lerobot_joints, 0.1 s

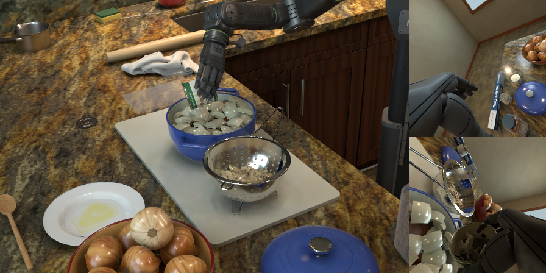R joints -46 29 65 121 81 -61 -66, 273 -540 199, 33 -36 -87, 87 47 14, 60, tips 14 5 105, 17 78 106, 3 77 105, -11 76 102, -23 74 92. L joints 161 2 -112 84 127 -77 70, 403 -82 599, 0 0 -100, -100 0 0, 81, tips 13 10 103, 18 -89 104, 3 -90 105, -11 -90 102, -24 -88 86. Torso joints 906. Camera 1559 -98 890, -81 -28 -52, -30 95 -5
{"right_j1.pos": -46.5, "right_j2.pos": 28.9, "right_j3.pos": 65.2, "right_j4.pos": 121.2, "right_j5.pos": 81.1, "right_j6.pos": -61.2, "right_j7.pos": -65.7, "right_grip.pos": 74, "right_thumb_x.pos": 14.0, "right_thumb_y.pos": 5.1, "right_thumb_z.pos": 104.7, "right_index_x.pos": 17.4, "right_index_y.pos": 77.7, "right_index_z.pos": 105.7, "right_middle_x.pos": 2.9, "right_middle_y.pos": 77.5, "right_middle_z.pos": 105.0, "right_ring_x.pos": -11.1, "right_ring_y.pos": 76.4, "right_ring_z.pos": 101.8, "right_little_x.pos": -23.4, "right_little_y.pos": 73.7, "right_little_z.pos": 92.2, "left_j1.pos": 161.1, "left_j2.pos": 2.4, "left_j3.pos": -112.2, "left_j4.pos": 83.8, "left_j5.pos": 127.3, "left_j6.pos": -76.8, "left_j7.pos": 70.0, "left_grip.pos": 100, "left_thumb_x.pos": 12.6, "left_thumb_y.pos": 10.3, "left_thumb_z.pos": 103.3, "left_index_x.pos": 17.7, "left_index_y.pos": -89.0, "left_index_z.pos": 104.3, "left_middle_x.pos": 3.3, "left_middle_y.pos": -89.5, "left_middle_z.pos": 105.3, "left_ring_x.pos": -10.5, "left_ring_y.pos": -90.1, "left_ring_z.pos": 102.1, "left_little_x.pos": -23.6, "left_little_y.pos": -87.9, "left_little_z.pos": 85.7, "t1.pos": 906.5}

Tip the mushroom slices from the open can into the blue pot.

{"right_j1.pos": -46.6, "right_j2.pos": 28.8, "right_j3.pos": 65.3, "right_j4.pos": 121.2, "right_j5.pos": 81.2, "right_j6.pos": -61.2, "right_j7.pos": -65.8, "right_grip.pos": 56, "right_thumb_x.pos": 14.4, "right_thumb_y.pos": 36.9, "right_thumb_z.pos": 98.8, "right_index_x.pos": 17.2, "right_index_y.pos": 62.9, "right_index_z.pos": 106.0, "right_middle_x.pos": 3.0, "right_middle_y.pos": 65.6, "right_middle_z.pos": 104.0, "right_ring_x.pos": -10.7, "right_ring_y.pos": 71.7, "right_ring_z.pos": 101.9, "right_little_x.pos": -23.4, "right_little_y.pos": 73.6, "right_little_z.pos": 92.2, "left_j1.pos": 161.2, "left_j2.pos": 2.4, "left_j3.pos": -112.2, "left_j4.pos": 83.9, "left_j5.pos": 127.3, "left_j6.pos": -76.8, "left_j7.pos": 70.1, "left_grip.pos": 100, "left_thumb_x.pos": 12.6, "left_thumb_y.pos": 10.3, "left_thumb_z.pos": 103.3, "left_index_x.pos": 17.7, "left_index_y.pos": -89.0, "left_index_z.pos": 104.3, "left_middle_x.pos": 3.3, "left_middle_y.pos": -89.5, "left_middle_z.pos": 105.3, "left_ring_x.pos": -10.5, "left_ring_y.pos": -90.1, "left_ring_z.pos": 102.1, "left_little_x.pos": -23.6, "left_little_y.pos": -87.9, "left_little_z.pos": 85.7, "t1.pos": 906.5}
